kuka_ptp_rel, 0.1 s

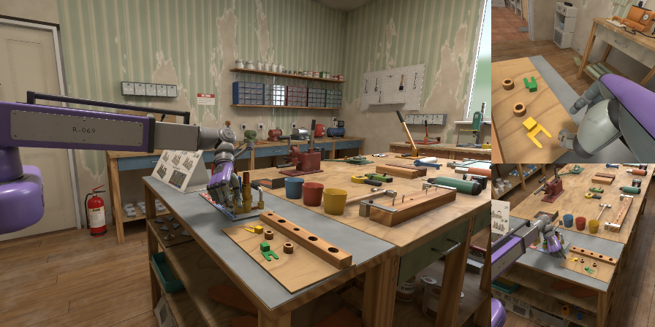R joints 9 84 107 -39 -103 151, 571 -222 75, 19 -37 -91, -90 -44 -1, 12, tips 15 26 122, 15 70 123, 6 36 86, -9 31 78, -18 32 70. Torso joints 677. Base. Camera 167 -767 323, 62 77 -18, 78 -63 0

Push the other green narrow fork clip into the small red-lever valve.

PTP_REL {A1 2.88, A2 -0.27, A3 19.9, A4 1.41, A5 -2.12, A6 3.79}
GRIP(12.3)
